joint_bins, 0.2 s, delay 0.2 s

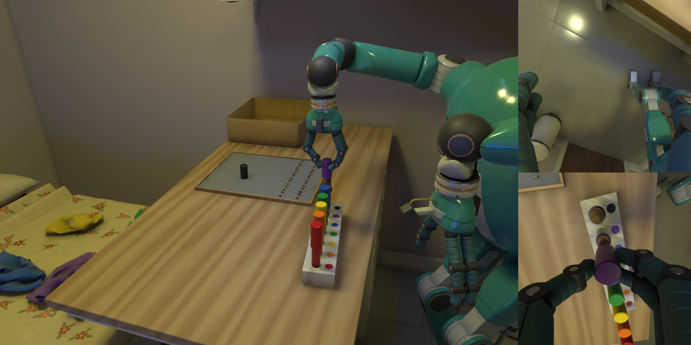R joints 118 43 -77 91 105 -92 -78, 482 -21 976, -6 1 -100, -88 47 6, 15, tips 0 -16 145, 12 17 147, -12 16 146. L joints 112 109 -88 125 -75 83 -51, 375 378 955, 0 0 -100, 0 -100 0, 126, tips 0 75 145, 12 -74 147, -12 -74 147. Torso joints 420. Camera 706 899 1411, -5 -90 -44, -100 8 -4

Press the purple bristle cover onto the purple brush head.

126 126 125 129 123 129 130 2 128 128 128 128 128 128 128 128 128 128 128 128 128 128 128 128 255 128 128 128 128 128 128 128 128 128 128
